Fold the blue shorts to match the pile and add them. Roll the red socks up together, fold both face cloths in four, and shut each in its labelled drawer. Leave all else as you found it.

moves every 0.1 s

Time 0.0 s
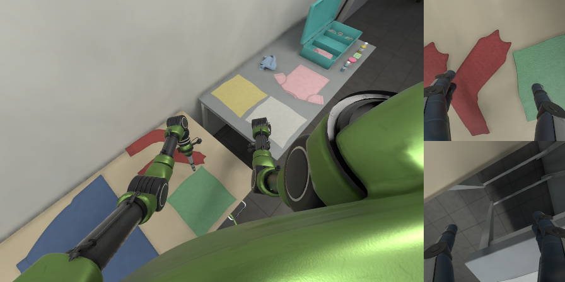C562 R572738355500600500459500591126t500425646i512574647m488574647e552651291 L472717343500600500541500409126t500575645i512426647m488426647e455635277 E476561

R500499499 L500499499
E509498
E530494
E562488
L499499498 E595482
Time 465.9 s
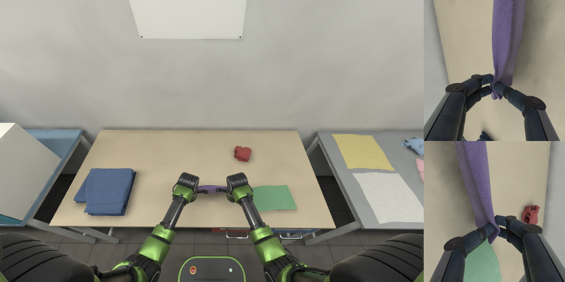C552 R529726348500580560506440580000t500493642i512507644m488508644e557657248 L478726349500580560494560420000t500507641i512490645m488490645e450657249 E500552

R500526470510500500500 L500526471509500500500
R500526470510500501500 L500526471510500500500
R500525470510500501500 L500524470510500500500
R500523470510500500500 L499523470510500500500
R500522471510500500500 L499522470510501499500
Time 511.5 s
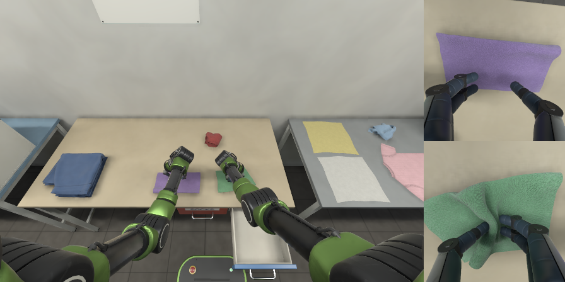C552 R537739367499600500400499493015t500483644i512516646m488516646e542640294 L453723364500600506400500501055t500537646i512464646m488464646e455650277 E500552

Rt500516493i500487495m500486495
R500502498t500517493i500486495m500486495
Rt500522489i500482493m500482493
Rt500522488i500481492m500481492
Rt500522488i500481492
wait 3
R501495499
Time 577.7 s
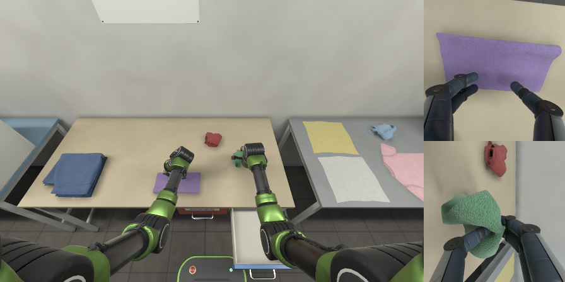C552 R549704390499564577500423564000t500490644i512508646m488507648e556652271 L453723363500600505400500501055t500537646i512464646m488464646e455650277 E500552

R500521479
R500520480
R500521479
R500520478
R500520477
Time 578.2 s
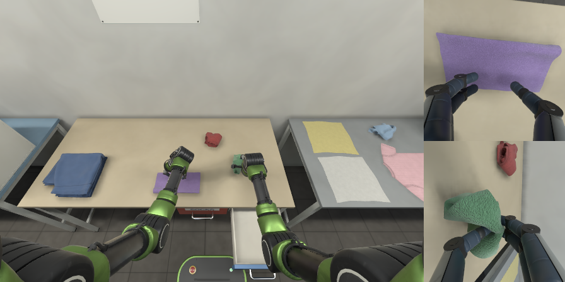C552 R549713381500564577500423564000t500490644i512508646m488507648e557655264 L453723363500600505400500501055t500537646i512464646m488464646e455650277 E500552

R500518476
R500518476
R500518476
R500519476
R500519475
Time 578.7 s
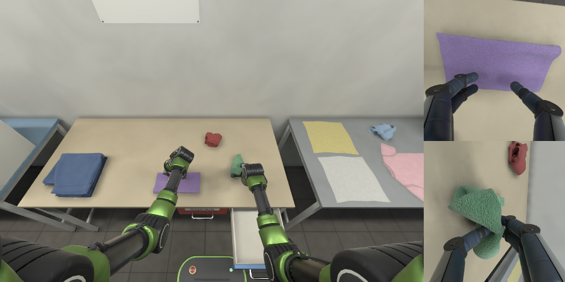C552 R549721372500564577500423564000t500490644i512508646m488507648e557656256 L453723364500600505400500501055t500537646i512464646m488464646e455650277 E500552

R500519475
R500517476
R500515477501500500500
R500514477
R500514477502500500500
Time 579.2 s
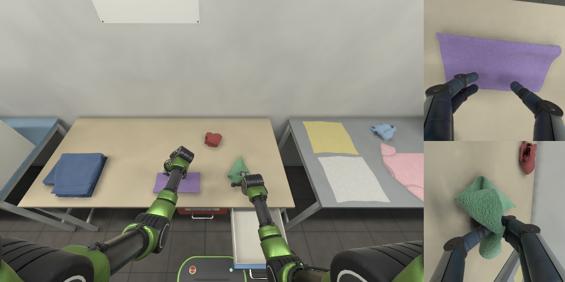C552 R549727364500564577500423564000t500490644i512508646m488507648e558657248 L453723364500600505400500501055t500537646i512464646m488464646e455650277 E500552

R500514477
R500513478502500500500
R500513477
R500512479502500500500
R500509484
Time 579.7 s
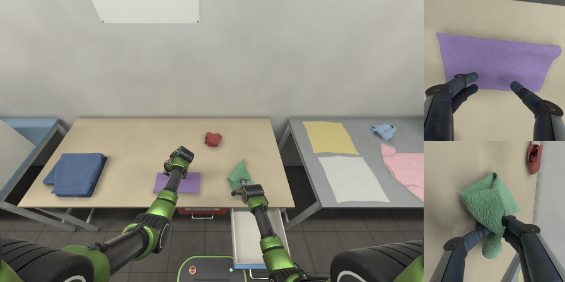C552 R549733355500562578500422562000t500491644i512508646m488507648e559657240 L453723364500600505400500501055t500537646i512464646m488464646e455650277 E500552

hold
hold
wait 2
Ri500477488
R499499498t500520490i500484492m500482490
R499498498500501500500t500505498i500497497m500496496
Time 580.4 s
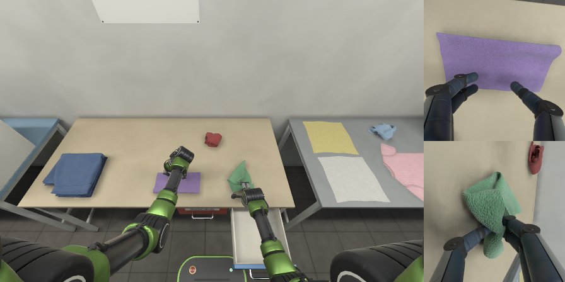C552 R549735352500562579500421562000t500490644i512508647m488507648e559657238 L453723364500600505400500501055t500537646i512464646m488464646e455650277 E500552

Rt500496502i500504500m500505499
R500498498t500489502i500510500m500511499
R500498498t500492502i500505500m500507499
R500497498t500486500i500512499m500512499
R500497498t500495500i500504500m500504500
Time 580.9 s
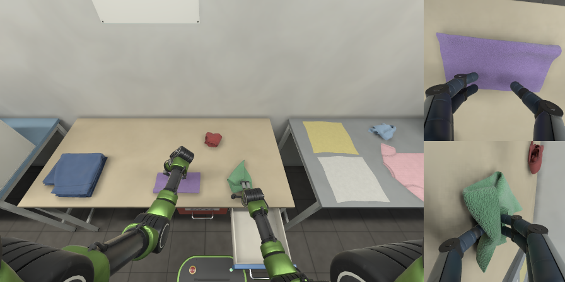C552 R549734352500562579500421562022t500479646i512519647m488518646e559657238 L453723364500600505400500501055t500537646i512464646m488464646e455650277 E500552

R500497498t500492499i500509499m500509500
R500497497t500497499i500504500m500505500
R500498492t500496500i500505500m500505500
R500498487m500503500
R500498482
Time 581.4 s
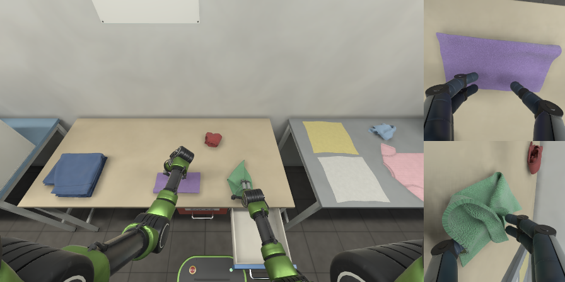C552 R549734350500562579500421562038t500472646i512527646m488526646e559657236 L453723364500600505400500501055t500537646i512464646m488464646e455650277 E500552

R500497481
R500497480m500501500
R501496481499500500500
R505488486497500500500
R510478491494500500500
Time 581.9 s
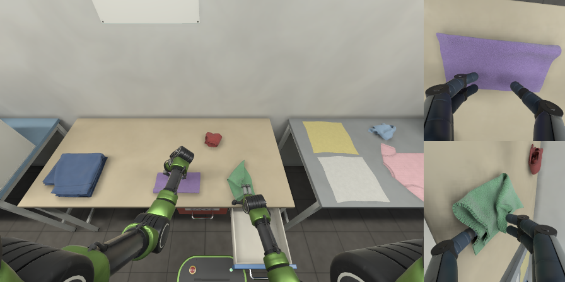C552 R549732343500563578500422563039t500471646i512527646m488528646e560656229 L453723364500600505400500501055t500537646i512464646m488464646e455650277 E500552

R515469496491500500500
R517466497490500500500
R518464497490500500500
R516466497490500500500
R512475498
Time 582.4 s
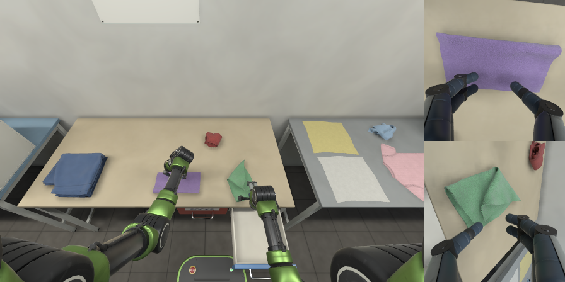C552 R555721342500571570500430571039t500471646i512527646m488528646e559656229 L453723364500600505400500501055t500537646i512464646m488464646e455650277 E500552

hold
hold
hold
hold
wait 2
L501499498 B501501500
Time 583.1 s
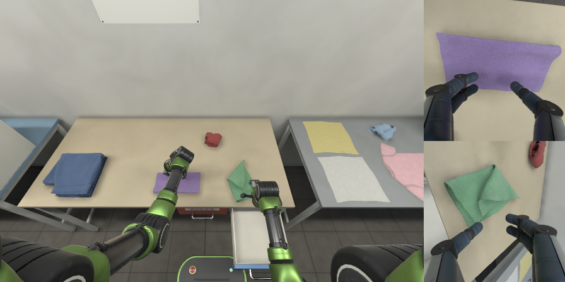C552 R557716341500574567500433574039t500471646i512527646m488528646e559656231 L453723364500600506400500501055t500537646i512464646m488464646e455650277 E500552

L502499497 B502502500
L504500497 B502503500
R499499499 L505500496 B503504500
L506499495 B504506500
L507499493 B504507500
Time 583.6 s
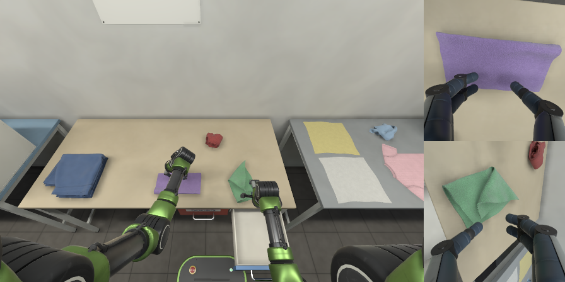C552 R557716341500574567500433574039t500471646i512527646m488528646e558656231 L455723363500600506400500501055t500537646i512464646m488464646e455651277 E500552

L509500493 B505508500
L510500491 B506508500
L512499491 B507509500
L513499491 B507510500
L514499490 B507511500
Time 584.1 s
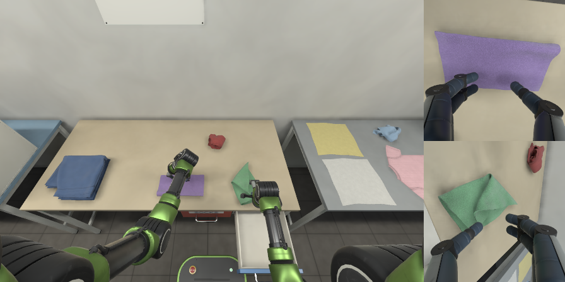C552 R557716341500574567500433574039t500471646i512527646m488528646e558656231 L459723360500600506400500501055t500537646i512464646m488464646e456651274 E500552

L514500488 B508511500
L515500487 B508512500
L516499488 B509512500
L517499488 B509513500
L517500487 B509513500
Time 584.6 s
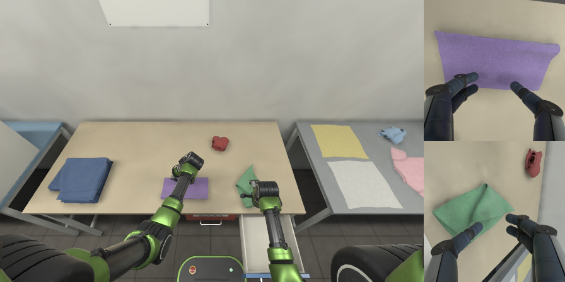C552 R557716341500574567500433574039t500471646i512527646m488528646e559656231 L465723356500600506400500500055t500537646i512464646m488464646e457652271 E500552

L518500486 B509514500
L518499486 B510514501
L518499486 B510514501
L518500487 B510514500
L518500486 B510514500
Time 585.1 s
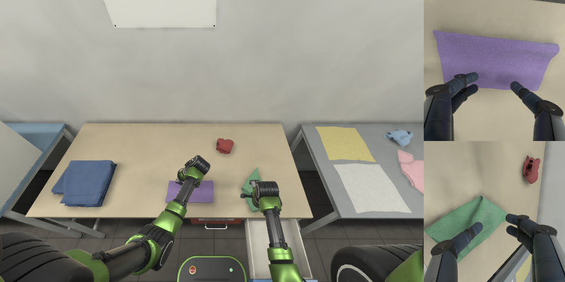C552 R557716341500574567500433574039t500471646i512527646m488528646e559656231 L473723350500600506400500501055t500537646i512464646m488464646e458653268 E500552

L518499486 B509513500
L518499486 B509513500
L518499486 B509513500
L517500487 B509512500
L516500488 B508512500
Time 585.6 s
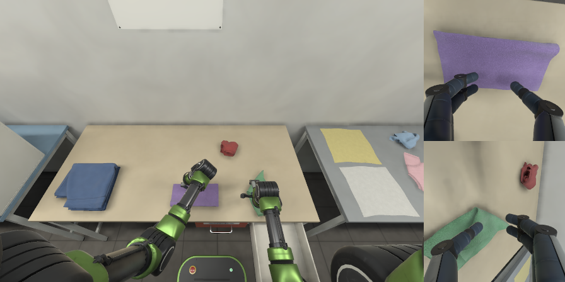C552 R557716341500574567500433574039t500471646i512527646m488528646e559656231 L480723345500600506400500501055t500537646i512464646m488464646e459654265 E500552

L516499488 B508512500
L515499489 B508511500
L513499490 B507510500
L513500490 B506509500
L512499491 B506508500
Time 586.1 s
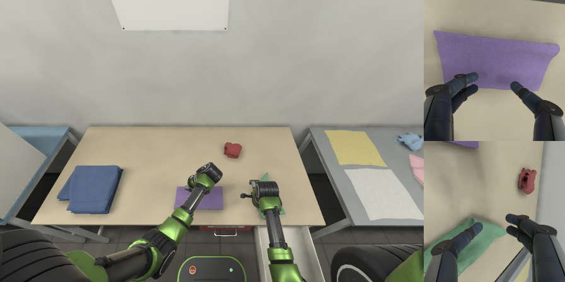C552 R557716341500574567500433574039t500471646i512527646m488528646e559656230 L486723341500600506400500500055t500537646i512464646m488464646e461654264 E500552

L511499491 B505507500
L509499493 B504506500
L507500494 B504505500
L506500494 B504504500
L505500495 B502504500
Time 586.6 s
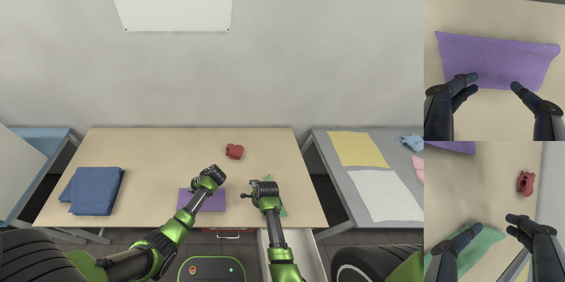C552 R557716341500574567500433574039t500471646i512527646m488528646e558656231 L489723339500600506400500500055t500537646i512464646m488464646e461654264 E500552

B501503500
hold
hold
L501499499
hold
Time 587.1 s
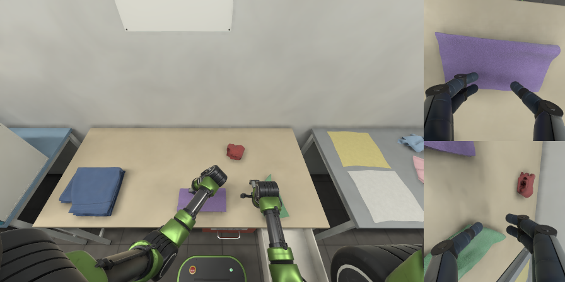C552 R557716341500574567500433574039t500471646i512527646m488528646e559656231 L490723338500600506400500501055t500537646i512464646m488464646e461654263 E500552

hold
hold
L499505499499506500500t500502500i500498500m500498500
L498511498498513500500t500510500i500490500m500490500
L498516497497518500500t500512500i500488500m500488500
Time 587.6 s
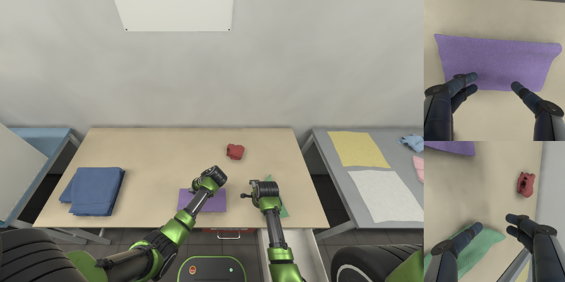C552 R557716341500574567500433574039t500471646i512527646m488528646e558656231 L490724338500600504400500506061t500540646i512462647m488462647e461654263 E500552

L498518498497520500500
L498519498497521500500
L498518498497520500500
L499518498498514500500
L499516498
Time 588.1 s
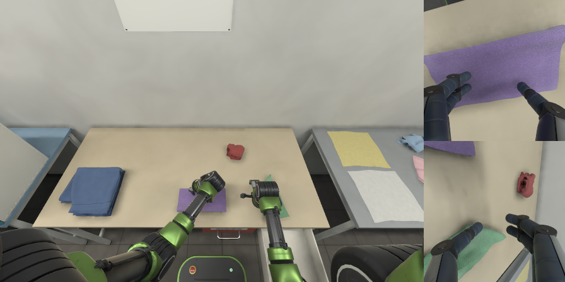C552 R557716341500574567500433574039t500471646i512527646m488528646e558656231 L490731337501600500405501530079t500549646i512453646m488453646e460654262 E500552

L500516499
L500515499
hold
hold
L499502499
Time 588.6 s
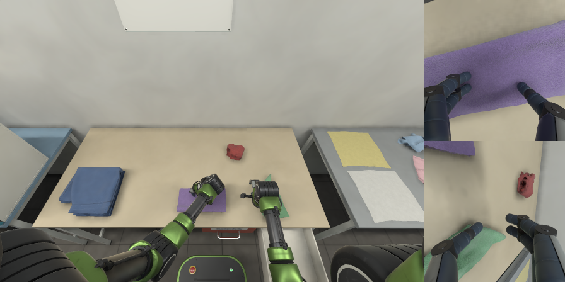C552 R557716341500574567500433574039t500471646i512527646m488528646e558656231 L490737337501600499406501534079t500549646i512453646m488453646e461654263 E500552

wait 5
L500500499
hold
L500501499
hold
hold
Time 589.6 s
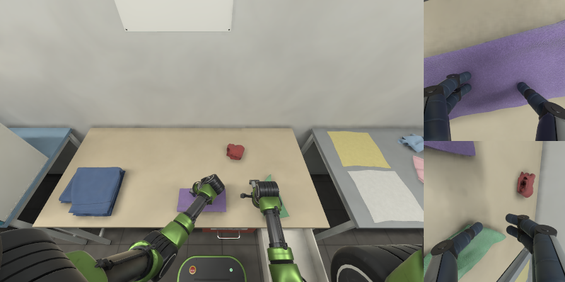C552 R557716341500574567500433574039t500471646i512527646m488528646e558656231 L490738337501600500406501534079t500549646i512452646m488453646e461654263 E500552

hold
L500500499500499500500
L502500500500493500500
L504500500500486500500
L505500501500481500500
L506500501500478500500
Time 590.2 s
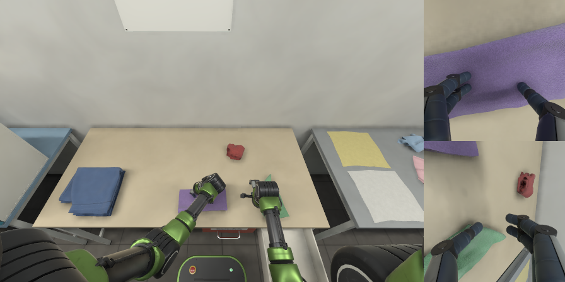C552 R557716341500574567500433574039t500471646i512527646m488528646e559656231 L490738337501600500403501526079t500549646i512452646m488452646e463653265 E500552

L506500501500477500500
L506500501500476500500
L506500501500476500500
L506500501500476500500i500499500
L506500501500477500500
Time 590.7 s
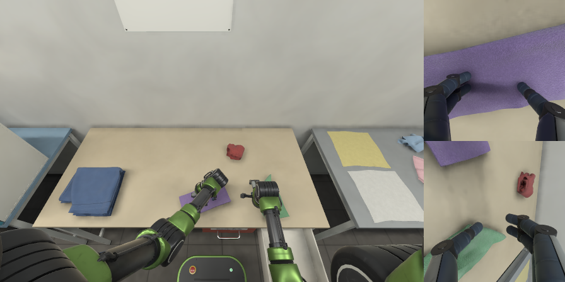C552 R557716341500574567500433574039t500471646i512527646m488528646e558656231 L493738338501600500400501490079t500549646i512452646m488452646e467650272 E500552

L506500501500477500500
L506500501500477500500t500501499m500499500
L506500501500476500500
L506500501500476500500t500501500
L506500501500477500500
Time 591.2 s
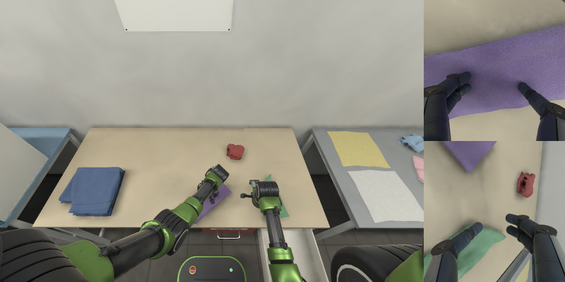C552 R557716341500574567500433574039t500471646i512527646m488528646e558656231 L496739339501600501409501459080t500550645i512452646m488452646e470647278 E500552

L506500501500477500500m500499501
L506500501499477499500
L506500501500476499500t500499500
L505500501500476500500i500498501
L505500500500476500500
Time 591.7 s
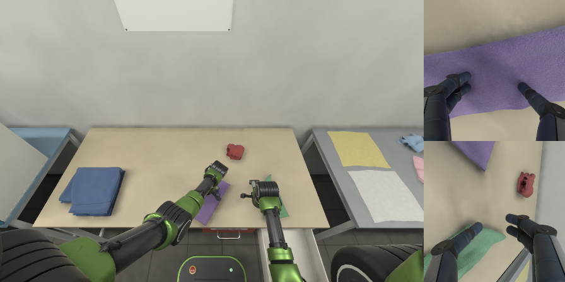C552 R557716341500574567500433574039t500471646i512527646m488528646e558656231 L498739339501600501427501432081t500549645i512452647m488452647e472644284 E500552

L506500501499477500500
L506500500499477500500m500500499
L506500501500477499500
L506500501500476499500i500500499
L505500501500477500500
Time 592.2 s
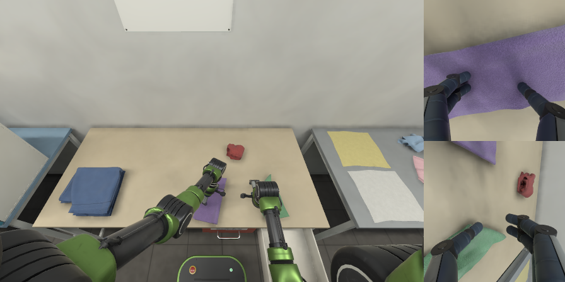C552 R557716341500574567500433574039t500471646i512527646m488528646e558656231 L501739340501600501449501414081t500549645i512451647m488452646e473642288 E500552

L504500500500484500500
L502500500500491500500
hold
hold
Lt500499501
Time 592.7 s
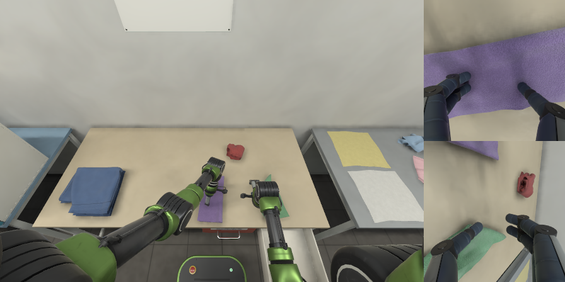C552 R557716341500574567500433574039t500471646i512527646m488528646e558656231 L502739340500600501465501406080t500549646i512452646m488452646e473641289 E500552

Lm500500501
R497500499499500500500t500496500i500504500m500504500 L499499499
R488503500494500500500t500491500i500509500m500509500 L499493499
R476506501488500501500i500509500 L498487499500500499500t500497500i500504501m500504500
R466510502484499505500 L494487501500497494500t500490499i500511500m500511499
R461513502483498510500 L488490502500494489500t500495500i500505501m500505500
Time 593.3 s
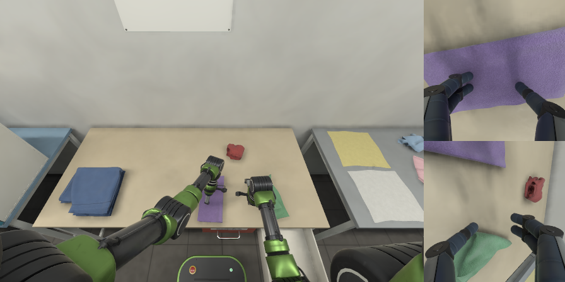C552 R550719342498582558502442582056t500463646i512536646m488536646e558657236 L501735340503600501467502406068t500543646i512458647m488458647e471643287 E500552

R459516501482496514500 L484494503500492485500t500488498i500510499m500509499
R458517501482496516500 L482496503500492484500t500497500i500503500m500503500
R458517501482496516500 L482497503500492483500t500491499i500507499m500507499
R458517501482496517500 L481497503499491483500t500501500i500501500m500501500
R459517501482496517500 L481498503499491483500
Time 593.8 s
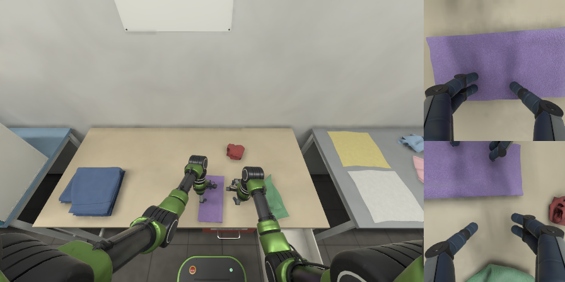C552 R533726342477591535507465594057t500462646i512537646m488537646e557657252 L495734342525597502479507402055t500536645i512464646m488464646e461648281 E500552

R459517500482496517500 L482498503500491482500
R459517500482496517500 L482498503500491482500
R459517500483496516500 L484498503500491483500i500499500
R465517501487497512500 L493504501499494488500
R473516501491499507500 L504509500498497494500
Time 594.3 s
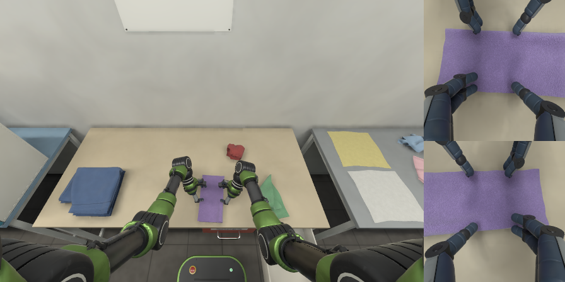C552 R517734342457589513507489599057t500462646i512537646m488537646e555653269 L490734343545589505492510401057t500538645i512463646m488463646e454650279 E500552

R483511500 L508509499
R492506499
hold
hold
hold
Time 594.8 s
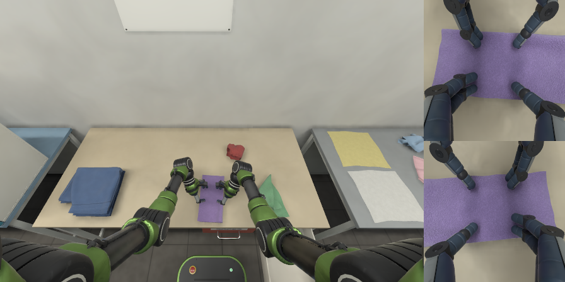C552 R514736342455589511507492599057t500462646i512537646m488537646e553651274 L492736343546589504492508401058t500538645i512463646m488463646e455649281 E500552

hold
R501505500 L500504500500499500500
R501509500 L499508500
R501509500499499500500 L499508500
hold
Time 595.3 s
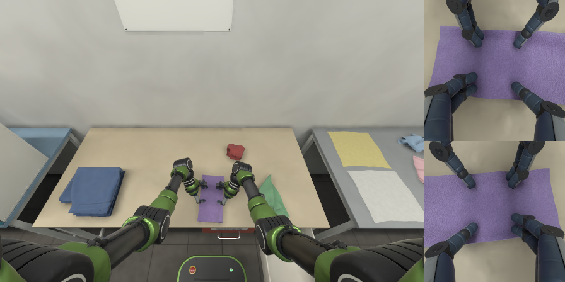C552 R514738342455589511507492599057t500462646i512537646m488537646e553651276 L492738343546589504493508401058t500538645i512463646m488463646e455648282 E500552

R501502499
R501502499500500500500 L500501499500500500500t500500501
hold
Rt500499500 Lm500499501
Rm500501501
hold
R500502498
L500502499
Rm500502500
Lm500499500
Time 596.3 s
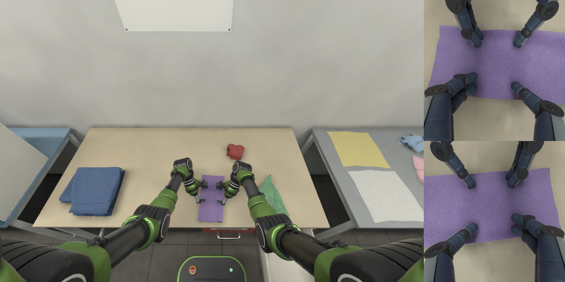C552 R514738342455589510507492599057t500462645i512537646m488536647e553650277 L492738344546589504493508401058t500538646i512463646m488463647e455647284 E500552

Rt500504500i500496500m500497500 Lt500496500i500504500m500504500
R500502499t500506499m500495499 Lt500493499i500505500m500505499
Rt500519496i500486498m500485498 Lt500481496i500514498m500515498
Rt500529491i500478495m500476495 Lt500471490i500522494m500524494
Rt500528490i500477494m500475494 Lt500472490i500523494m500525494
R500502498t500519493i500482495m500480495 L501501497t500482494i500517496m500519495
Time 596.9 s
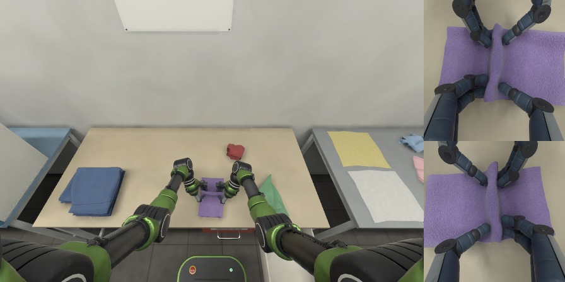C552 R514739342455589510507492599011t500489638i512516643m488517643e553650277 L492739344546589504493508401010t500511638i512484642m488484643e455647283 E500552

Rt500507500i500491499m500489499 Lt500495501i500507500m500509499
R500501497t500500503i500497501m500496501 L500501498t500501503i500502501m500503501
R500502497t500497504i500500502m500498502 Lt500503504i500500502m500501502
Rt500497503m500499501 L500502499t500504503i500499502m500500502
Rt500497502i500501501m500500501 Lt500504503i500498502
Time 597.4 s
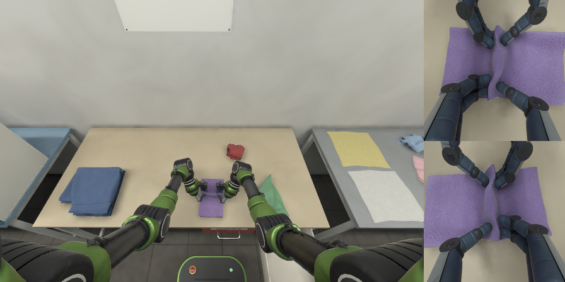C552 R514739342455589510507492599009t500488642i512514645m488514644e553650277 L492739344546589504493509401008t500511642i512487644m488486644e455647284 E500552

Rt500497502 Lm500499501
Ri500501501 Lt500503502
R500502498t500496502i500502501m500502502 Lt500504502i500498501m500497502
Rt500494501i500505501m500506502 Lt500507502i500495501m500493502
Rt500492501i500506501m500508502 L500502498t500509501i500493500m500491502
Rt500492501i500506501m500509502 Lt500508501i500494500m500490502
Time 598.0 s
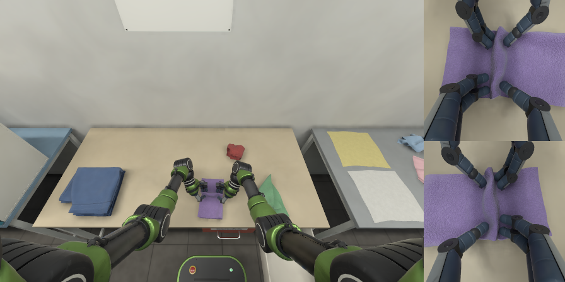C552 R514739343455589510507492599019t500481644i512519646m488515645e553650277 L492739344546589504493508401019t500519645i512481646m488485644e455647284 E500552

Rt500493501m500509502 L500502498t500507501m500490503
Rt500501501i500497500m500502502 Lt500499501i500503501m500498503
Rt500509498i500491498m500496500 Lt500491497i500507498m500504499
Rt500520492i500483494m500487496 L500502498t500480492i500516495m500513496
Rt500527486i500478490m500479492 L500502498t500473486i500521491m500521492
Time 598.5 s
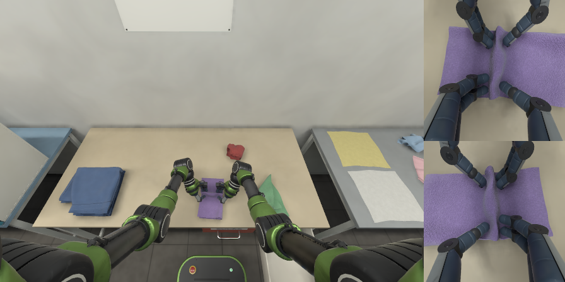C552 R514739343455589510507492599010t500487642i512513645m488515644e553650277 L492739344546589505493509401011t500513642i512485645m488485644e455647284 E500552

Rt500521489i500483493m500481493 Lt500480490i500517493
Ri500485494m500483494 Lt500482491i500515494m500517494
Rt500518491 L500501497i500515494m500517494
R500502497 L500502498
Ri500486494m500483494 Lt500481490i500516493m500517493
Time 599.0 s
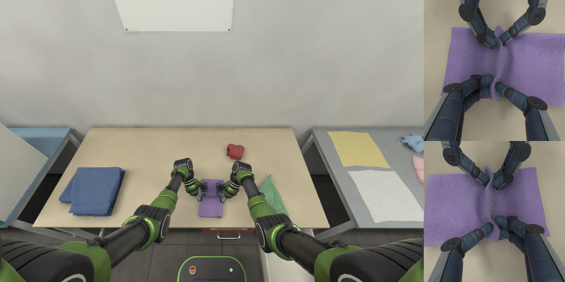C552 R514739342455589510507492599002t500491641i512509643m488511643e553650277 L492739344546589505493509401003t500509641i512490644m488489644e455648283 E500552

Rt500519490i500485494m500483493 L500502498m500518493
hold
R499503498i500485493m500483493
Li500516493
Lt500480489
Rt500520489m500483493
Lm500518492
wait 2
R500499497500500500500 L500499497
R500495497501500500500 L500495497500500500500
